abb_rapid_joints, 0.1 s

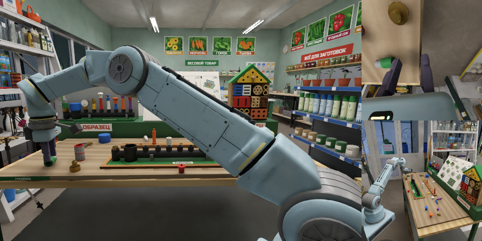R joints -13 54 12 51 -37 91 -64, 701 202 78, 0 0 -100, -86 51 0, 38. Torso joints 449. Base. Camera 42 324 288, 67 -72 -18, -73 -69 0
MoveAbsJ [-12.6,53.8,12.4,50.8,-37.3,91.2,-64.2], vmax, fine, tool0;
g_MoveTo 38.0;
Set_torso [448.6];
Set_base [0.0,0.0,0.0];

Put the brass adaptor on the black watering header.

MoveAbsJ [-12.7,53.7,12.4,50.8,-37.3,91.1,-64.0], vmax, fine, tool0;
Set_base [-0.1,0.0,0.0];
